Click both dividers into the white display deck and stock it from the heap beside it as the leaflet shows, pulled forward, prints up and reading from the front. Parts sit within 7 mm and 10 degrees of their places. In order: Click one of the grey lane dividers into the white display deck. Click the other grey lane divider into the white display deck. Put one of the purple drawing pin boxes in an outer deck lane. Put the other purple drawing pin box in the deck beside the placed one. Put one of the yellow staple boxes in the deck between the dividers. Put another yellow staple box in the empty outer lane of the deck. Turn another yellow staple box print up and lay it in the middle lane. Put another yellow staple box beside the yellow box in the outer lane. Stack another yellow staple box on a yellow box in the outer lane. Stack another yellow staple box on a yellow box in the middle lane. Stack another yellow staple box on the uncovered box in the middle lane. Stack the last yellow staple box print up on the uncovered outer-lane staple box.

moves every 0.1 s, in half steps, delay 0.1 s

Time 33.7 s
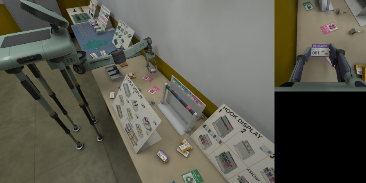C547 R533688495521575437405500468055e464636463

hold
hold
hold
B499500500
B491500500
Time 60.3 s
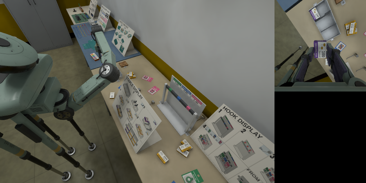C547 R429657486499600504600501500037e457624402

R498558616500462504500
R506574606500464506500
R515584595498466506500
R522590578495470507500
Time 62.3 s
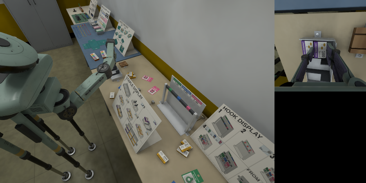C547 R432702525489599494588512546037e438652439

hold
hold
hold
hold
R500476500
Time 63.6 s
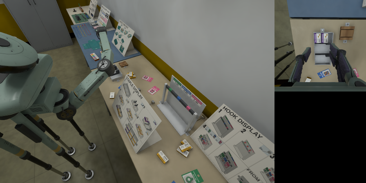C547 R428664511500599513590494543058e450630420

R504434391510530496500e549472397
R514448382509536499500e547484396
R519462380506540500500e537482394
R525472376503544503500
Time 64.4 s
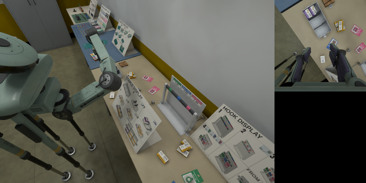C547 R437649461512597519598491483058e463621371

R536502374498550506500e498510384
R538506375497550507500
R539508378497552507500
R540508376496552505500
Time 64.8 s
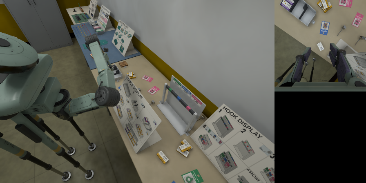C547 R445650434514598514585495448058e461623346

R538508375497552503500e452506379
R539508373499554502500
R538508375499552502500
R539508373499552502500
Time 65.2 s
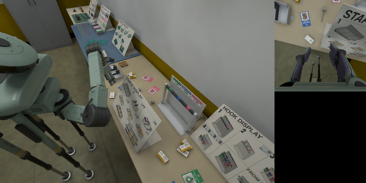C547 R453652408517598508560496420058e451626320

R540508376499552502500e425520404
R541508374500554500500e404508407
R539508373499552497500e390496416
R539508373499552497500e395502429
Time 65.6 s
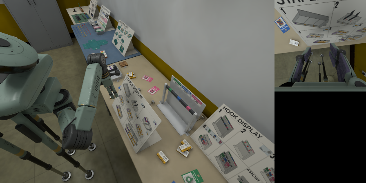C547 R462653382519598501526496404058e432629300

R538506375502552496500e389496444
R540508376502554494500e393496454
R540508371500554494500
R541508379502550494500
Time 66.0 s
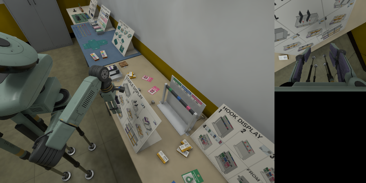C547 R471655355521598495488498401058e411630289

R544512377502550494500
R550516378503552493500
R554520379503552493500
R560524386504548495500
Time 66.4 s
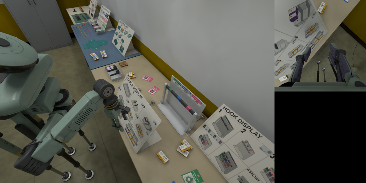C547 R481658330522597490452502412058e401634285

R567530395506546496500
R577538402505544498500
R587546410506542500500e549524503
R595554433507534503500
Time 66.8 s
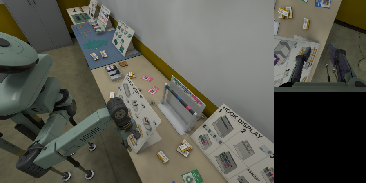C547 R497666309519598488427506432058e407637285

R602564451508528506500
R606570474509520510500
R604572495510510513500
R600572515509502515500
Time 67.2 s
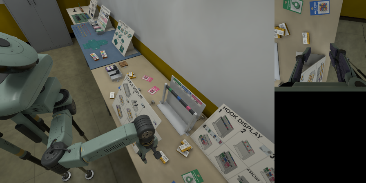C547 R518679303509599494417504444058e427643291

R590568528510498513500
R568552530507496509500
R546538525504496506500
R525520517501496503500
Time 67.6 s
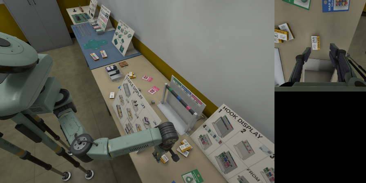C547 R532690308500600500418500443058e444648302

hold
hold
hold
R504520502
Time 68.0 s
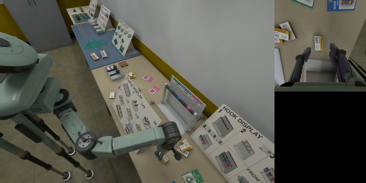C547 R534691309500600500419500442058e445648303

R506540502
R506556502502498501500
R506556502
R504552502500498500500
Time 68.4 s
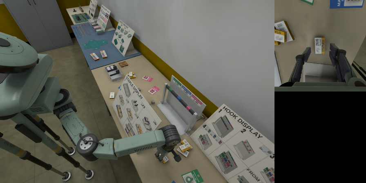C547 R535701309500600500419500441058e446653302

R503540499
R501522498
R500506500
hold
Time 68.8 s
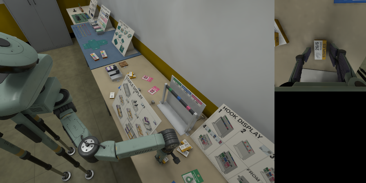C547 R535707309500600500420500441058e446656302

R499498502501500498460
R500500500500500500460
R500500500500500500460
R502500501500500500460
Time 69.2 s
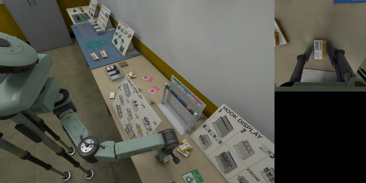C547 R535707309500600500420500441046e446656301

R500500500500500500460
R500500500500500500462
hold
hold
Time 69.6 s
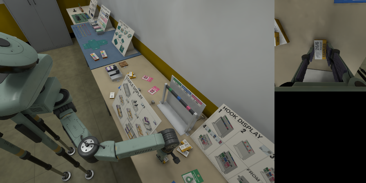C547 R535707309500600500420500441035e445656301

hold
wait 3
R500478500
R500450500
R502414501500498500500
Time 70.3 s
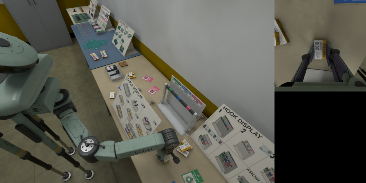C547 R535705309500600500420500441035e446655302

R508392501499492497500
R531378508494472489500
R553376518489452478500
R560378533486442475500
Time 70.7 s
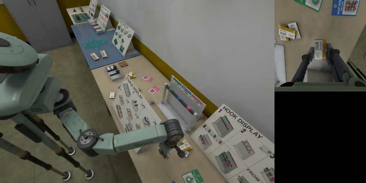C547 R539681310506600498429503430035e449641309

R557378551485442474500
R538388576486450477500
R520398595489460480500
R500416610493470484500
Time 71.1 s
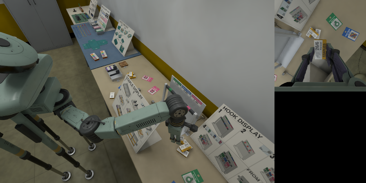C547 R549656324525597495462505408035e451630318

R485432621498482488500
R470444630503490493500e497476514
R459456632506496496500
R452468634509502499500
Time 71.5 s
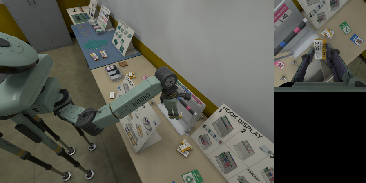C547 R545641350533594497474506404035e450624321

R447476630511508500500
R442482630514512503500
R440486631516514504500
R439490628515514506500
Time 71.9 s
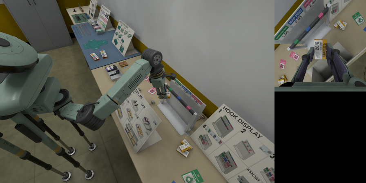C547 R532636377533594502469513406035e450620326

R437492632515516506500e528506542
R435490631517516507500e534510549
R438492630517516507500e526498554
R436490629515516506500e517484559
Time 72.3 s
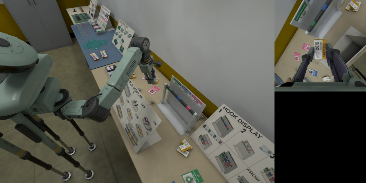C547 R519634405530595509457522412035e455619336

R437490628515516506500e525496566
R439490628515516506500e529504577
R438492630514514508500e522498583
R437492628512514507500e511490584
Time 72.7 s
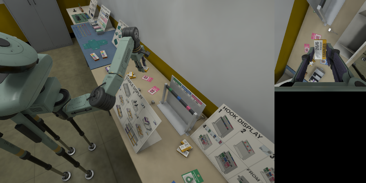C547 R506632429527595514447527420035e459619348

R434492629515516506500e516504593
R433498631514516508500e514508597
R436504625511516509500e502500594
R429512625510514508500e492496594
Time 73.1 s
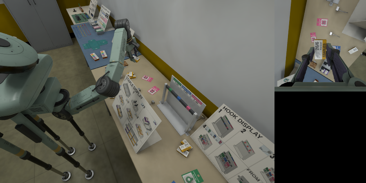C547 R492631457524595520437531429035e462618368

R425520625508514507500e487500596
R424530618506514511500
R421540614504514512500
R422550606502514512500
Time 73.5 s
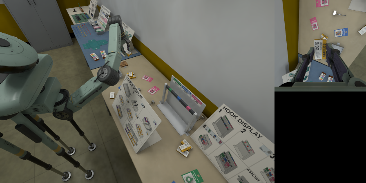C547 R474636485518596522426528439035e457618394

R420560601499514513500
R419572592497512514500
R418584585492512514500
R420590573490510513500
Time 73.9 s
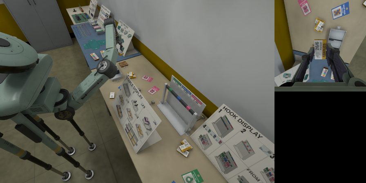C547 R456650506511598518418519446035e451624413

R421596565490508513500
R421604556488508514500
R425606547486506514500
R432604539484506513500
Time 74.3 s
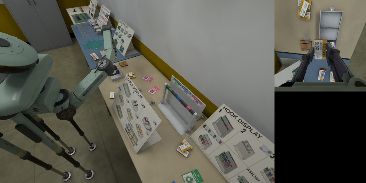C547 R438671519502600508413506451035e444635429

R442594530487504512500
R455574520490502509500
R469552511493502506500
R483528504
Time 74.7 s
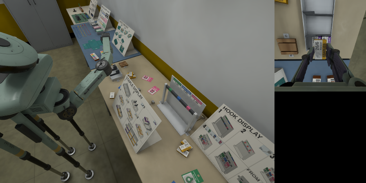C547 R427690525495600498412494453035e438644437

hold
R500500500500500500500
hold
hold
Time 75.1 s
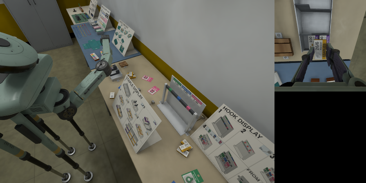C547 R426692525494600497412493454035e438644438

hold
B501495500
B502486500
B503476500
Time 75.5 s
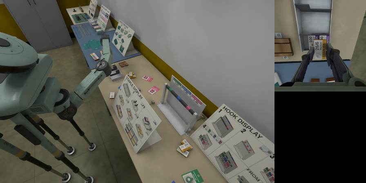C547 R426692525494600497412493454035e438644437

B503469499
B504467499
B504469500
B504475500
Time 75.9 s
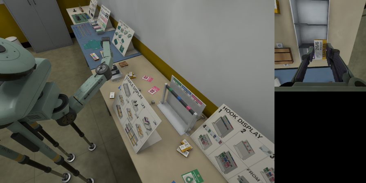C547 R429692513494600497412494454035e441644426

B502484500
hold
hold
hold
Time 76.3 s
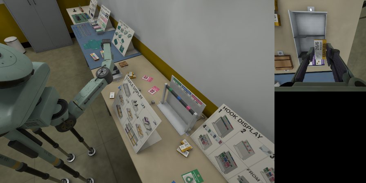C547 R431692505494600497412493454035e443644418

hold
hold
hold
hold
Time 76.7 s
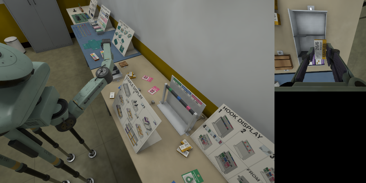C547 R431692506494600497412493454035e443644419

R500514496
R500530494
R502542494
R501542498
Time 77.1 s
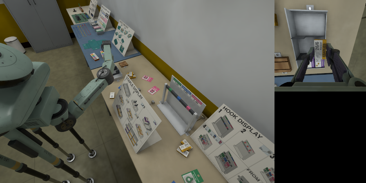C547 R431697505494600497412494454035e445647417

R500534500
R500524500
R500514500
R500506500500500500510
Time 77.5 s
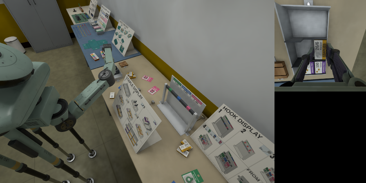C547 R431703505494600497412493454035e446649417

R498500499500500500505
hold
hold
hold
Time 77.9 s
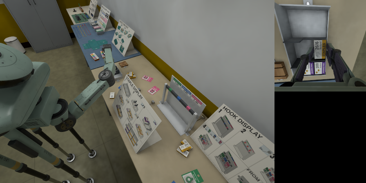C547 R431703505494600497412493454040e447649417

hold
R500478500
R503452499500498500518
R509422495501494498500
R521406487503488497500
